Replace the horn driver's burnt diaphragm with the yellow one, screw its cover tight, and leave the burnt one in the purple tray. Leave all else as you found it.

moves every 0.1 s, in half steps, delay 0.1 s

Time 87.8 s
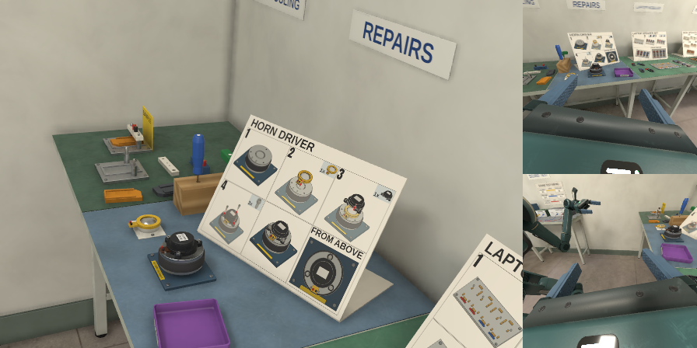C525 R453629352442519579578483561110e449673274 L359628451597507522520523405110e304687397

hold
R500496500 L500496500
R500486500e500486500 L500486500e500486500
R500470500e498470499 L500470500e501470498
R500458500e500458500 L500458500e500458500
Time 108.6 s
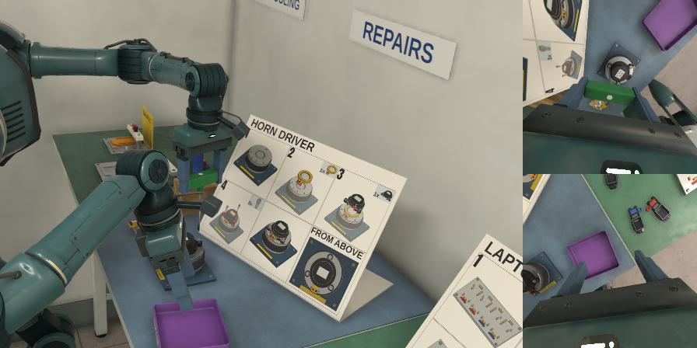C525 R482644441533594499510495401085e426618382 L481631508500600500429500429076e437587569

hold
L500502500
L503508499
L503520499
L500528500
L500522500
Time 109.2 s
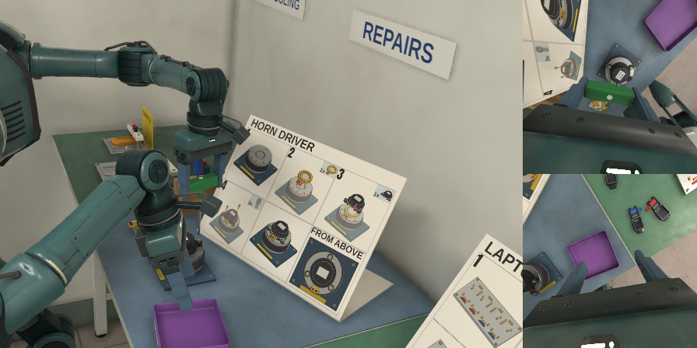C525 R482644441533594499510495401085e426618382 L481635508500600500429500429076e437589569

L500512500
L500508500
L500506500
L500506500
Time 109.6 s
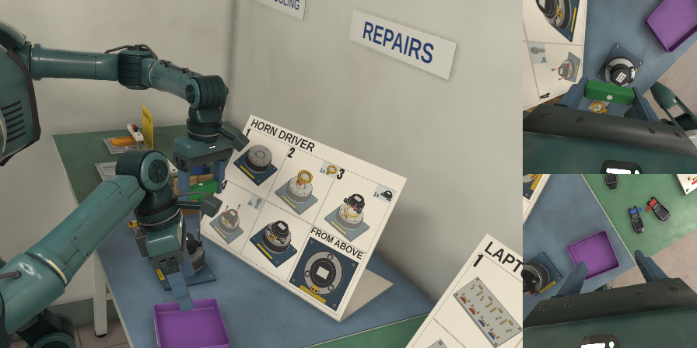C525 R482644441533594499510495401085e426618382 L481637508500600500429500429076e437591569

L500506500e499492502
Le500494500
hold
hold
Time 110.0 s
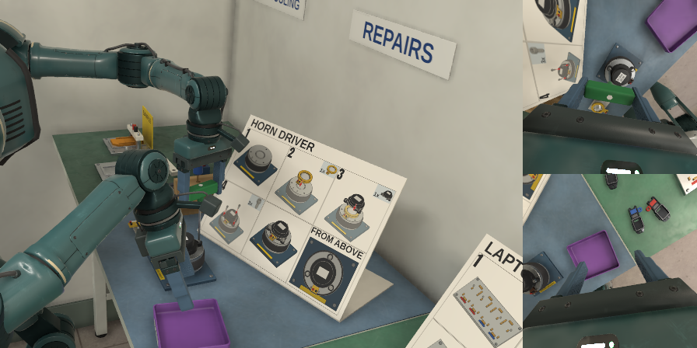C525 R482644441533594499510495401085e426618382 L481637508500600500429500429076e437589569

hold
L500506500500484500500
L498506499500468500500
L498506499500462500500
L500506500502468501500
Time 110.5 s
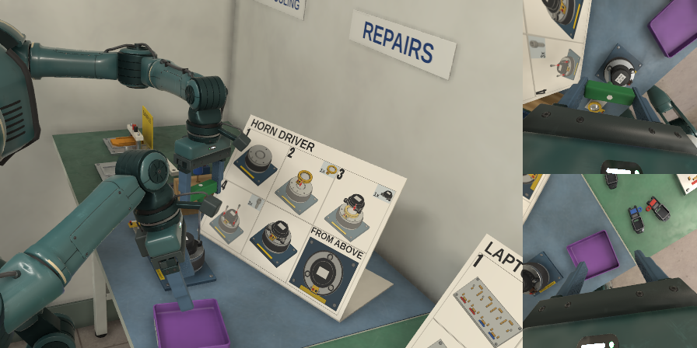C525 R482644441533594499510495401085e426618382 L481637508501600500440500420076e437590569

L500506500499492502500
L500506500499520502500
L500506500500534500500
L498506499500536500500
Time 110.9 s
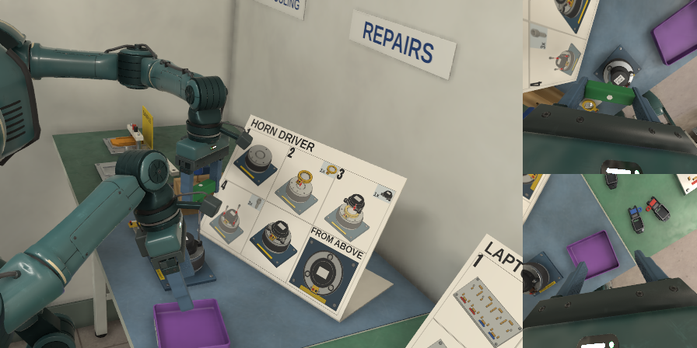C525 R482644441533594499510495401085e426618382 L481637508500600500440500420076e437590569

L500506500500524500500
hold
hold
hold
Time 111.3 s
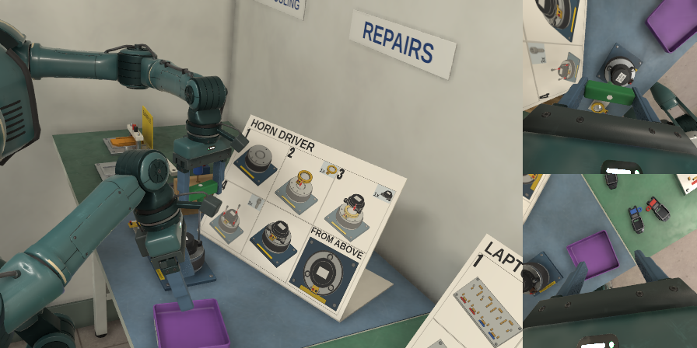C525 R482644441533594499510495401085e426618382 L481637508500600500429500429076e437590569

L500502500
L499500502
L497500501
hold
L496502501
hold
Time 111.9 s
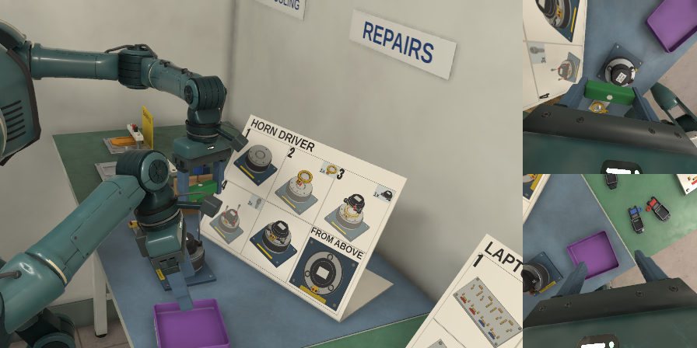C525 R482644441533594499510495401085e426618382 L481637508501600500429500429076e437590570

L497504501
hold
L500506500
L502508501
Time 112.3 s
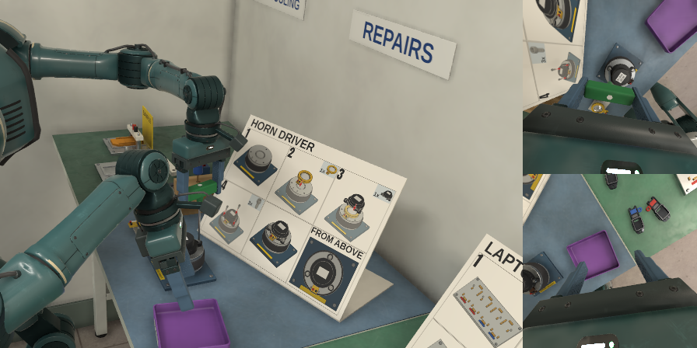C525 R482644441533594499510495401085e426618382 L481637508501600499429500429076e437590570

hold
L500508500
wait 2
L500504500
L500500500
L497500501
hold
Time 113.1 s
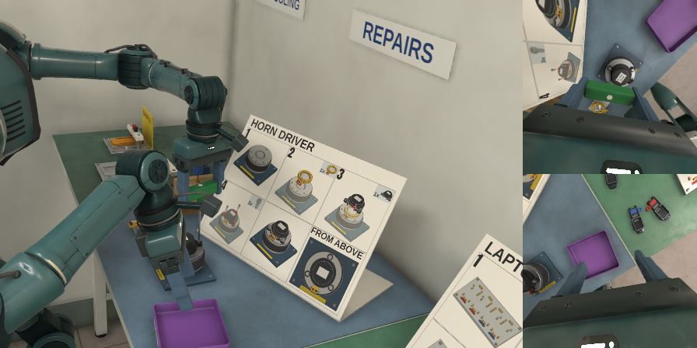C525 R482644441533594499510495401085e426618382 L481637508500600500429500429076e437590569

L496502501
L496502501
L497504501
hold
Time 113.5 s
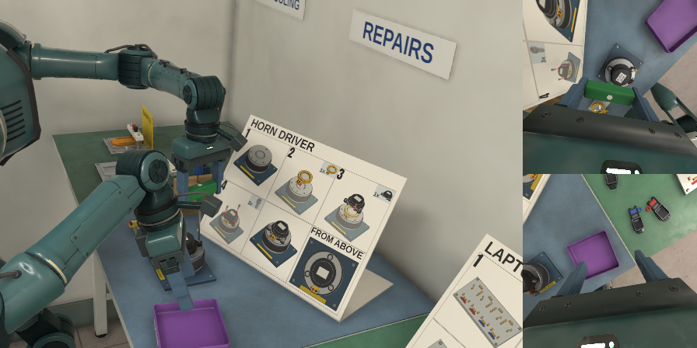C525 R483644441533594499510495401085e426618382 L481637508502600500429501429076e437590570

L500506500
L500508500
L500508500
hold
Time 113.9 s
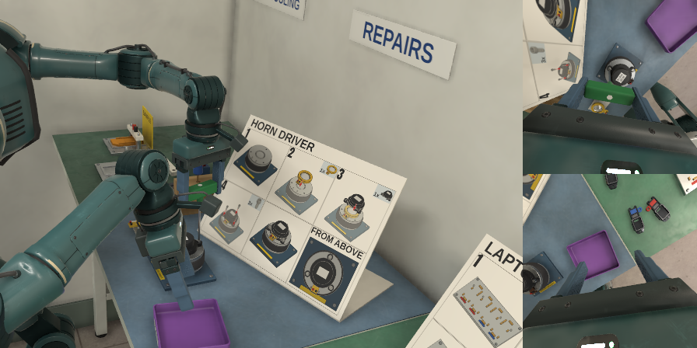C525 R482644441533594499510495401085e426618382 L481637508501600500429500429076e437590569

hold
L500510500501494503500
L502514501501484503500
L500514500501474503500
L500514500499466502500
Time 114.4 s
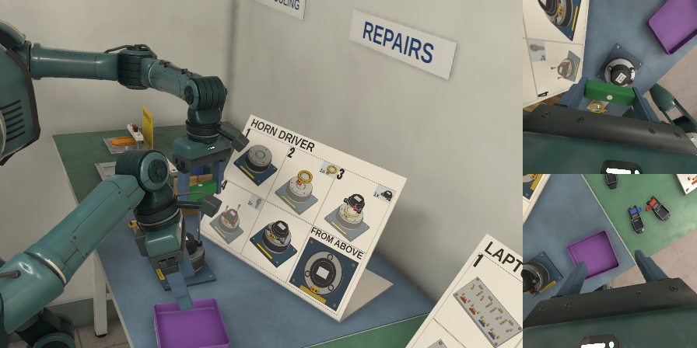C525 R482644441533594499510495401085e426618382 L481637508500600500435500424076e437590569

L500514500500464500500e499502504
L500514500500462500500
L500514500499462502500
L500514500499462502500
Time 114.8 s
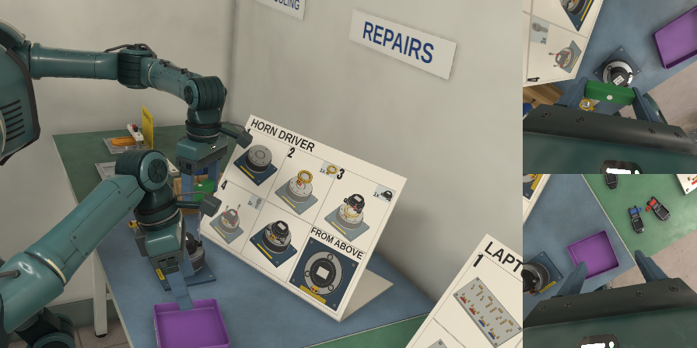C525 R482644441533594499510495401085e426618382 L481637508501600500457500410076e437590569

L500514500499462502500
L500514500501462503500
L500514500501462503500
L500514500499462502500
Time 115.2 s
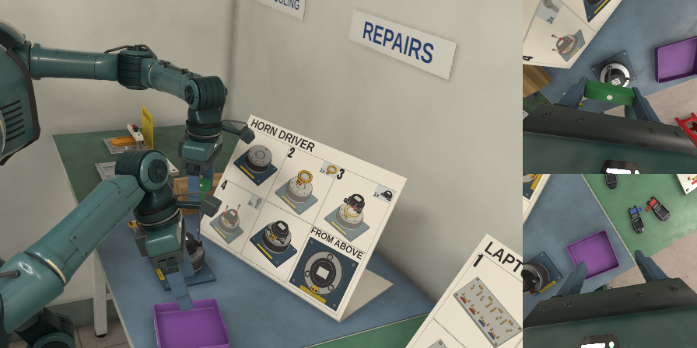C525 R482644441533594499510495401085e426618382 L481637508500600500484500401076e437591568

L500514500500462500500
L500514500499462502500
L500512500499462502500e499504502
L500510500499456502500
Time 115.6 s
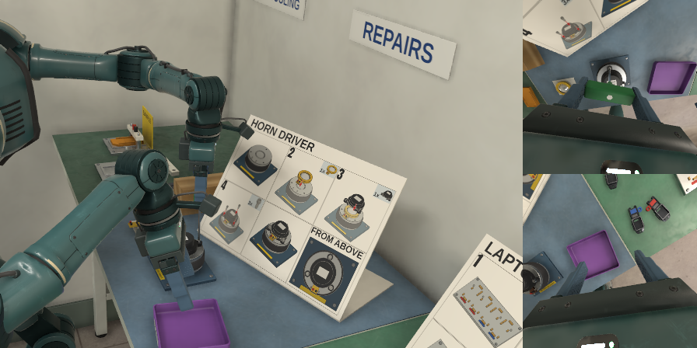C525 R482644441533594499510495401085e426618382 L481637508500600500511500401076e437591569

L500510500499432502500
L500510500501406503500
L501510498501394503500e498504499
L500510500500392500500e499504502
